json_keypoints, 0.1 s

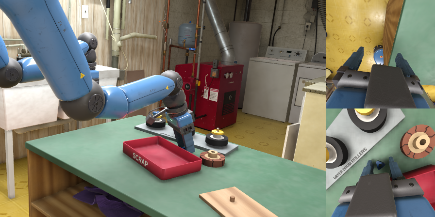R 643 -201 17, 32 -13 -94, -38 -93 0, 47. L 554 241 87, 0 0 -100, 0 -100 0, 94. Base. Camera -130 -800 385, 71 66 -25, 69 -72 8
{"right": {"points": [605.1, -185.0, 130.1, 655.7, -169.5, 17.3, 630.3, -231.6, 17.3]}, "left": {"points": [554.3, 241.4, 207.3, 554.3, 184.4, 87.3, 554.3, 298.4, 87.3]}, "base": [0.0, 0.0, 0.000]}

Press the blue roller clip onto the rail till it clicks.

{"right": {"points": [605.2, -185.1, 130.8, 649.7, -184.2, 18.0, 636.3, -216.9, 18.0]}, "left": {"points": [554.6, 241.4, 207.2, 554.5, 184.4, 87.2, 554.5, 298.4, 87.2]}, "base": [0.1, 0.0, 0.000]}
